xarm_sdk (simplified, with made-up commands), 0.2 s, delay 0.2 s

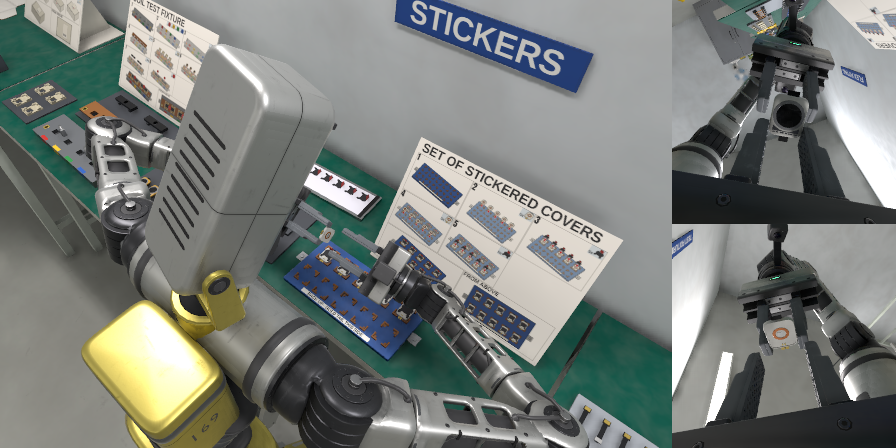R 315 1 197, -20 94 28, -82 0 -58, 39. L 305 48 210, 0 -100 0, 82 0 58, 29. Base. Camera -105 -349 899, 49 42 -76, 65 -76 0
right.set_servo_cartesian([314.5, 1.4, 197.5, -63.9, 50.1, 32.6])
right.set_gripper_position(301)
left.set_servo_cartesian([305.3, 48.3, 210.3, 89.7, 54.7, -0.1])
left.set_gripper_position(224)
base.move(0.0, 0.0, 0.0)

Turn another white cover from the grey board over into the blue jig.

right.set_servo_cartesian([315.1, 7.1, 197.0, -62.4, 50.2, 34.3])
left.set_servo_cartesian([305.1, 48.4, 209.9, 89.6, 54.8, -0.2])
left.set_gripper_position(209)
base.move(0.0, 0.1, 0.0)
